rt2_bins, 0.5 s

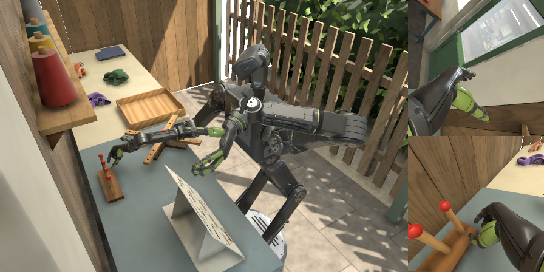R 634 -432 57, 69 21 -69, 29 -96 -1, 17, tips 15 25 124, 16 69 125, 6 44 74, -10 40 66, -21 39 59. L 488 334 648, 97 -26 -2, -24 -91 33, 96, tips 15 12 123, 21 -106 124, 4 -106 125, -13 -107 122, -28 -104 102. Base. Camera 735 893 1151, -36 -71 -60, -88 47 -2

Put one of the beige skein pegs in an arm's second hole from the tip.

0 135 130 123 128 128 129 207 128 128 128 128 128 128 128 128 128 128 128 128 128 128 128 128 128 128 128 128 128 0 128 128 128 128 128 128 128 128 128 128 128 128 128 128 128 128 128 128
